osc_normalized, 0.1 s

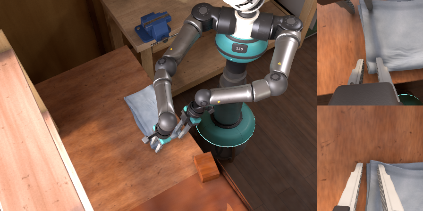R 552 -258 17, 1 -26 -97, -71 -68 18, 27. L 465 -177 19, 27 -36 -89, -75 -66 4, 22. Camera 1193 5 1350, -52 -19 -83, -27 96 -5

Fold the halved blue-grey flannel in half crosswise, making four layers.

[-0.007, -0.009, 0.000, 0.001, 0.003, 0.008, 0.57, -0.008, -0.004, 0.001, 0.000, 0.000, 0.000, 0.64]
